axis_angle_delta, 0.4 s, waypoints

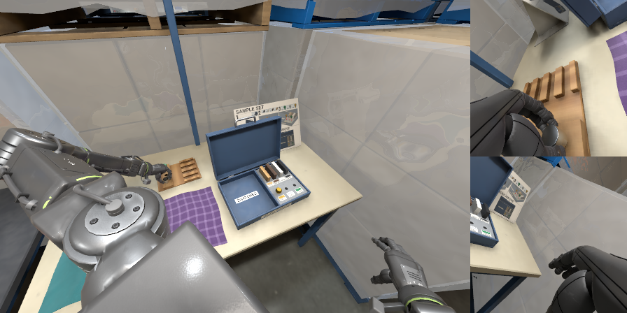R 447 -140 1003, 37 11 -92, 87 31 39, 81, tips 13 -10 103, 18 89 104, 3 90 105, -11 90 102, -24 88 86. L 223 641 864, 0 0 -100, -99 -15 0, 20, tips 13 -22 105, 20 -55 105, 6 -54 105, -8 -34 51, -18 -33 46. Base. Head 43 44. Camera 111 58 1491, 52 49 -70, 69 -73 0

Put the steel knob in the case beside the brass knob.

right thumb: 0.0 0.0 0.0; ring: 0.0 0.0 0.0; little: 0.0 0.0 0.0
left position: 0.3 -0.5 2.8; gripper: 0.5; thumb: 0.1 -1.1 -0.3; index: -0.1 0.5 -0.1; middle: 0.0 0.6 -0.2; ring: 0.0 -0.1 -0.3; little: 0.0 -0.1 -0.2
base: 0.0 0.0 0.0
